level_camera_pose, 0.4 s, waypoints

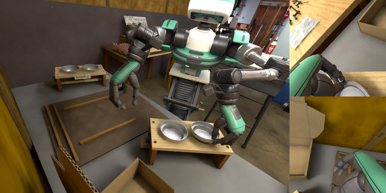R -23 271 374, 28 94 -22, -89 17 -42, 25, tips 15 27 124, 23 67 125, 7 66 125, -10 40 66, -21 39 60. L 300 366 339, -12 99 11, -50 -15 85, 0, tips 15 -39 124, 24 -51 126, 6 -52 124, -10 -43 56, -22 -42 51. Base. Camera 502, 6 53 84, 99 -11 0
R494568343528594478411517458025t500500500i500500500m500500500r500500500l500500500 L575592335488599511450485585000t500500500i500500500m500500500r500500500l500500500 B500500500

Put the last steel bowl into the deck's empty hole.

R494568344527594479411517459026i501501500r500500499 L575595335489599509450486585000t501498499i499501499r500501500
